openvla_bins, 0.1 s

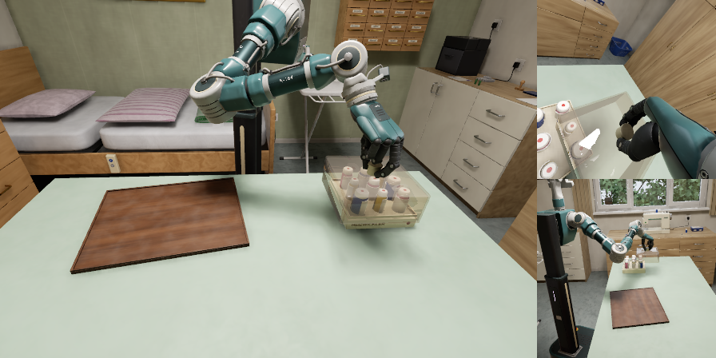R 229 -25 585, -3 85 53, 57 45 -69, 20, tips 15 29 124, 23 63 126, 6 63 125, -10 43 56, -22 42 51. Base. Camera 487, 3 -84 -54

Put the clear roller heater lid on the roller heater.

136 120 142 128 128 128 11 128 128 128 128 128 128 128 128 128 128 128 128 128 128 128 128 128 128
